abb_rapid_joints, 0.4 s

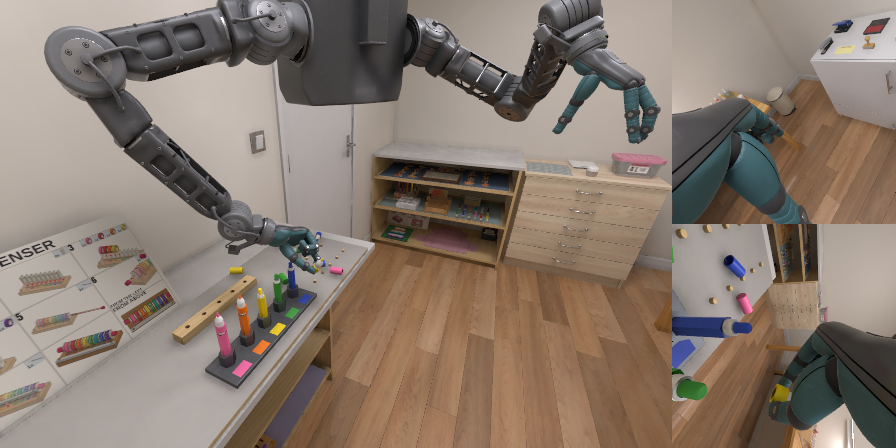R joints 22 82 -101 117 27 22 -67, 190 -235 149, 66 34 -66, -46 89 0, 7, tips 15 31 124, 15 61 126, 7 45 63, -11 43 56. L joints 50 39 -42 118 38 -97 49, 543 168 477, 0 0 -100, -100 0 0, 96, tips 15 12 123, 21 -106 124, 4 -106 125, -13 -107 122. Torso joints 729. Base. Camera 749 -546 570, -75 50 -43, 56 83 -1
T_ROB_R: MoveAbsJ [22.5,82.1,-101.5,117.0,26.8,22.3,-67.2], vmax, fine, tool0;
T_ROB_R: g_MoveTo 7.4;
T_ROB_R: Set_thumb [15.0,30.7,124.2];
T_ROB_R: Set_index [15.3,61.4,125.6];
T_ROB_R: Set_middle [7.0,44.7,62.7];
T_ROB_R: Set_ring [-10.8,42.9,55.6];
T_ROB_L: MoveAbsJ [49.7,39.2,-41.9,117.6,37.7,-97.4,49.3], vmax, fine, tool0;
T_ROB_L: g_MoveTo 96.0;
T_ROB_L: Set_thumb [15.1,12.0,123.1];
T_ROB_L: Set_index [21.1,-105.7,124.2];
T_ROB_L: Set_middle [4.0,-106.2,125.3];
T_ROB_L: Set_ring [-12.5,-106.9,121.5];
Set_torso [728.7];
Set_base [0.0,0.0,0.0];

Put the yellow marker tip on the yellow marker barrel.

T_ROB_R: MoveAbsJ [18.6,84.4,-100.7,99.8,23.4,55.1,-74.3], vmax, fine, tool0;
T_ROB_R: g_MoveTo 0.0;
T_ROB_R: Set_thumb [16.0,44.3,120.3];
T_ROB_R: Set_index [17.4,49.1,121.4];
T_ROB_R: Set_middle [6.9,44.9,63.3];
T_ROB_R: Set_ring [-10.8,42.9,55.5];
